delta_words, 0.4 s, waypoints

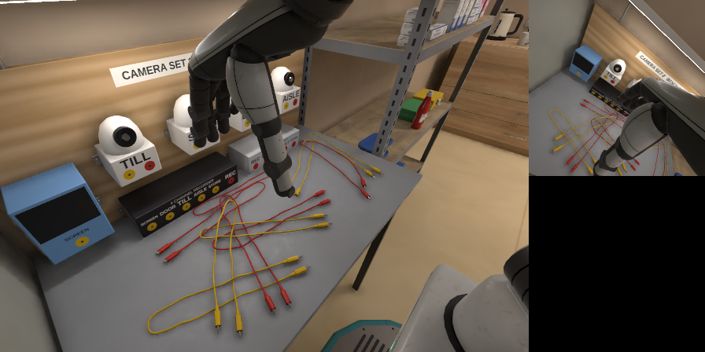R -35 190 281, 0 100 0, -71 0 71, 136, tips 21 -16 175, 30 148 177, 6 149 178, -18 150 173, -40 147 146. Base. Camera 1344, 0 63 78, 100 0 0

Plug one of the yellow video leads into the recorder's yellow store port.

R right 0 tipaway 0 close 16t500500500i495500500m500444485r500461498l502479508 B500500500
